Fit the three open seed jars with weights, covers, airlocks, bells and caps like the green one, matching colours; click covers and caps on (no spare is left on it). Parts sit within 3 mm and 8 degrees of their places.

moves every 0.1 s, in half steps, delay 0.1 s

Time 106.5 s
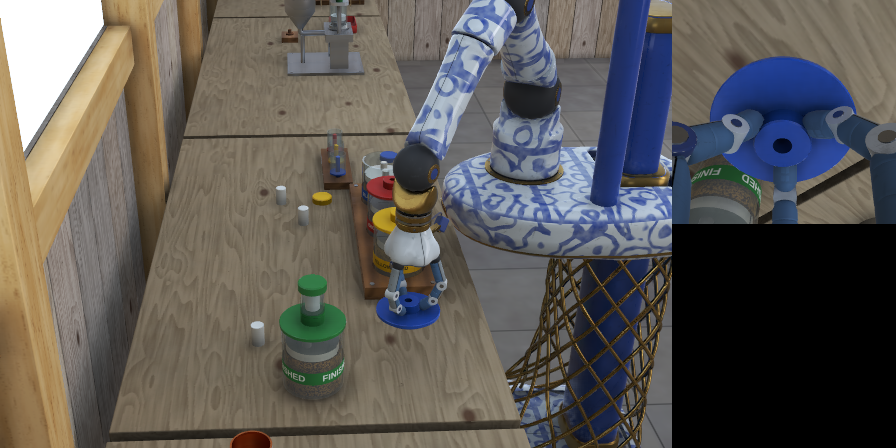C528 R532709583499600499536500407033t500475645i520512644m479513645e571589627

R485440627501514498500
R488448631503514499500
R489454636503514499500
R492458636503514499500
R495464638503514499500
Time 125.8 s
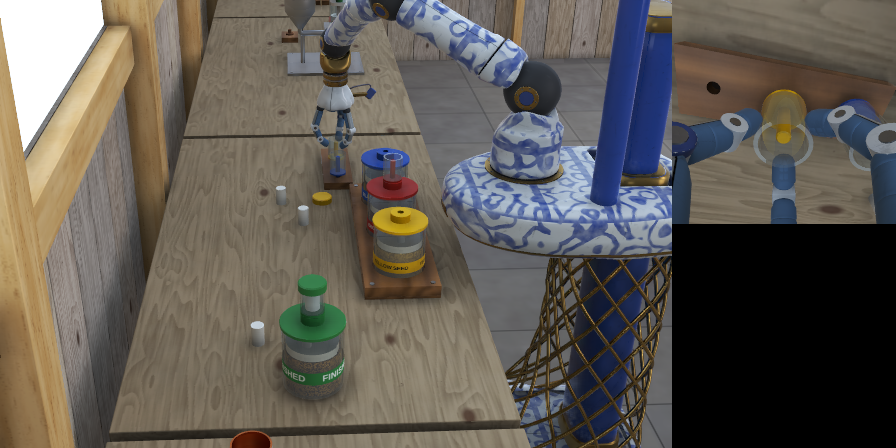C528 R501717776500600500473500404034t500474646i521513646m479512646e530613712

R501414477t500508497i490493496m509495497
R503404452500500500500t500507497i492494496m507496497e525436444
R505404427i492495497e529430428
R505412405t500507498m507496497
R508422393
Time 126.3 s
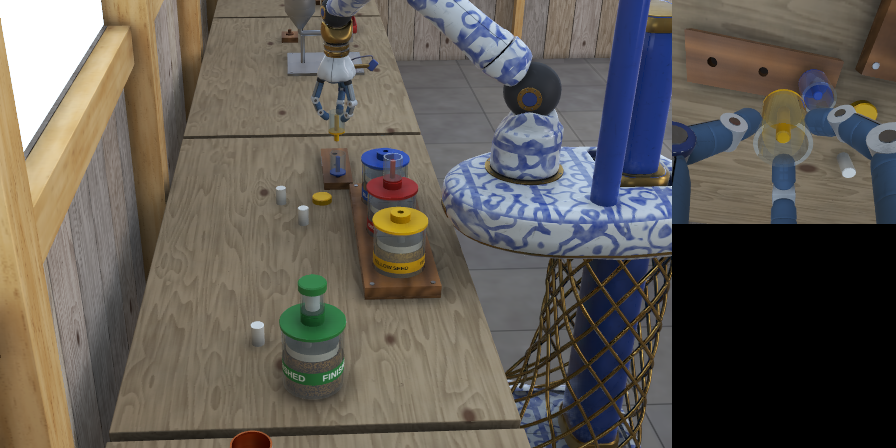C528 R501695766500600501473501404035t500474646i522513646m479512646e536597700

R511436385
R516446378e563440419
R521456375i493495497m506496498e570448427
R523462371e580450438
R526468373t500506498i494495497m505497498
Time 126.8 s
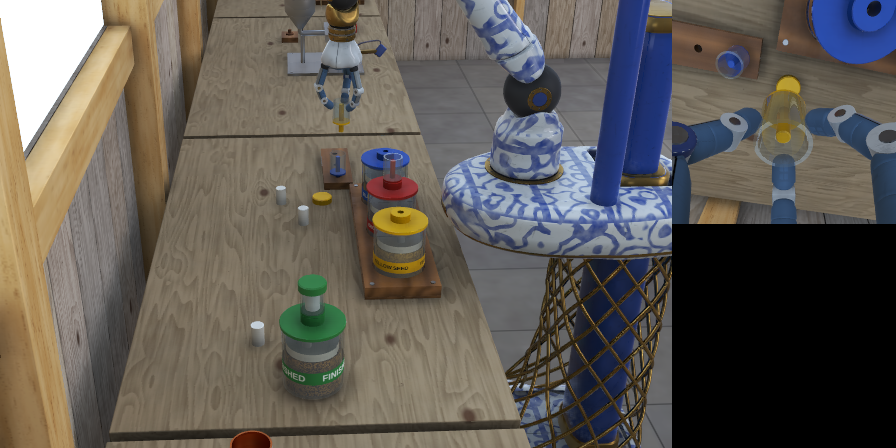C528 R504679734499600501473501404035t500474646i522513646m479512646e552579679

R528476375
R531482370498500499500t500505498i494496498
R536484370
R540490371
R541494373
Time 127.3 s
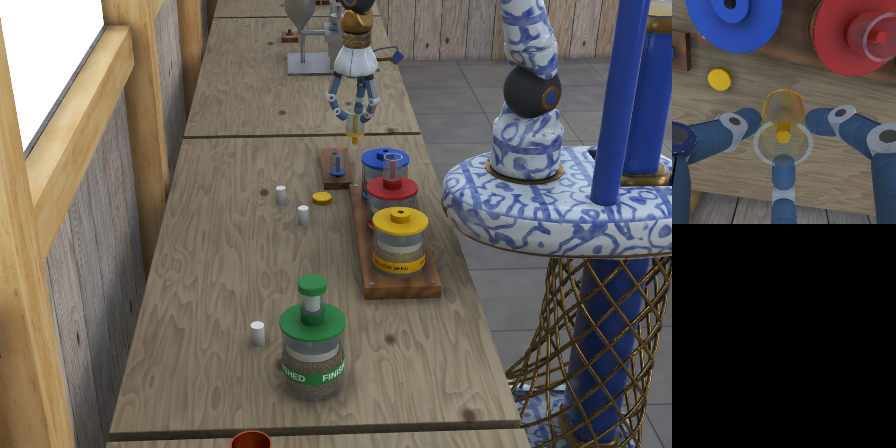C528 R513672697500600501473501404035t500474646i522513646m478512646e582568675

R545500374t500506498i493495497m506497498
R548506376
R551512376
R551518383
R547526399
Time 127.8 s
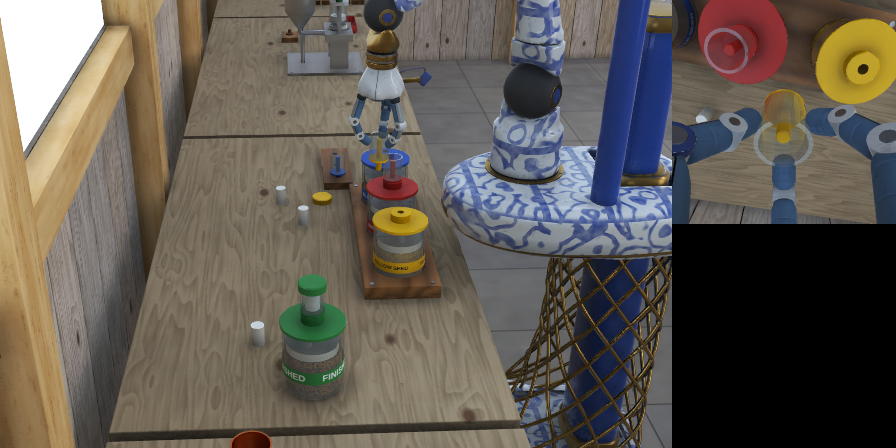C528 R524673667500600501473501404035t500474646i522513646m479512646e591567680

R539532420
R525534447
R513532473
R508520488
hold
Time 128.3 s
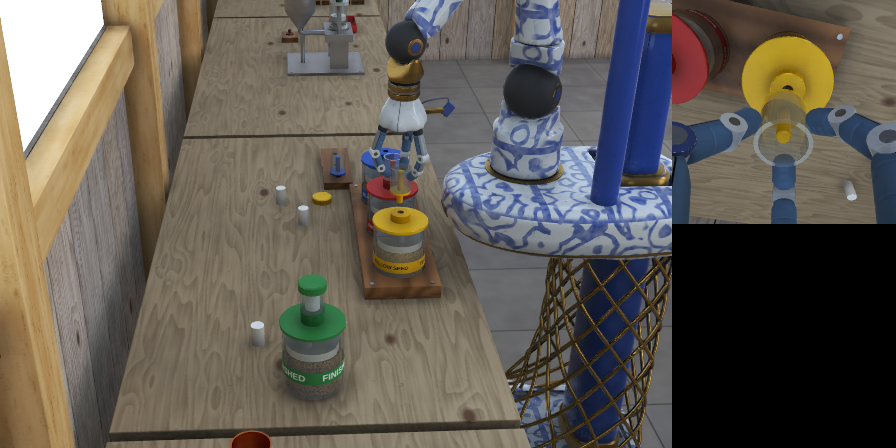C528 R533682649500600501473501404035t500474646i522513646m479512646e589567674

hold
hold
R499506502
R499512502499500502500
R500518500
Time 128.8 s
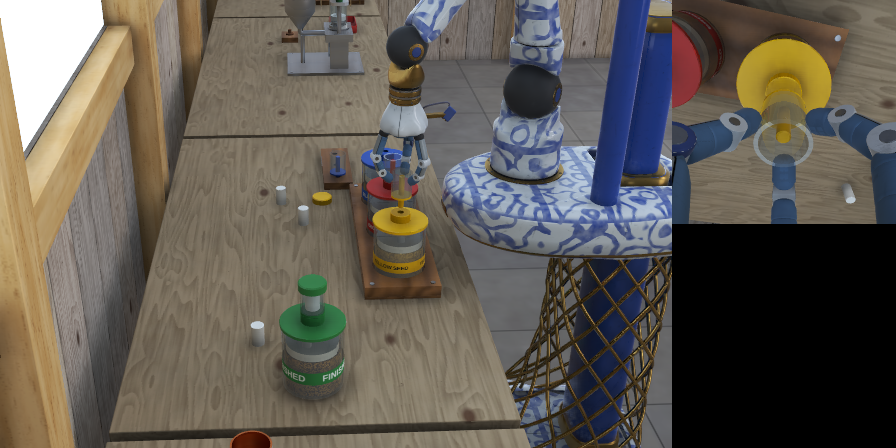C528 R533683649500600500473500404035t500474646i522513646m479512646e588567673

R502520501
R502524501
R500526500
R500522500
R500518500i494494497m505496498
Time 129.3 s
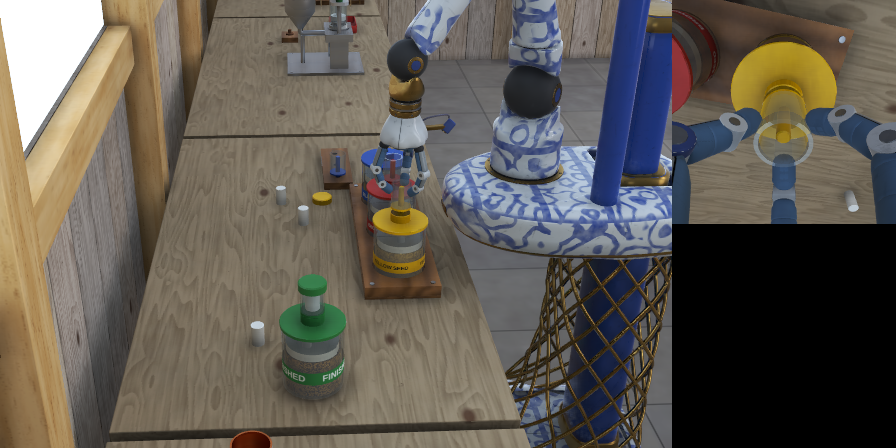C528 R533689648500600500473500404035t500474646i522513646m479512646e586568669

hold
hold
hold
R500502500t500503499i497497499m503498499
R500504500t500501500i500500501m501500500
Rt500499500i501501500m499501500
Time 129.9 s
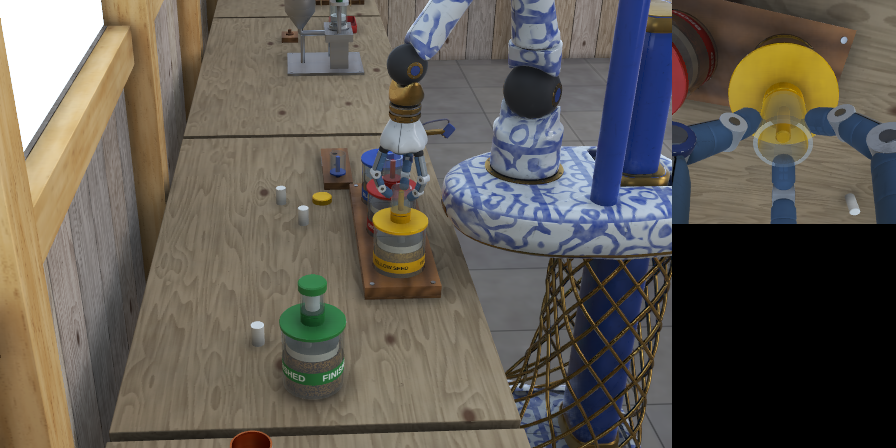C528 R533691648499600500473500404035t500473646i523512646m478512646e584568667

Rt500498500i501501500m498501500
Rt500497500i502501500m498501500
R500496500t500497500i503501500m497501500
R499482502t500493500i507504500m493504500
R497466505m493504500
R488456521
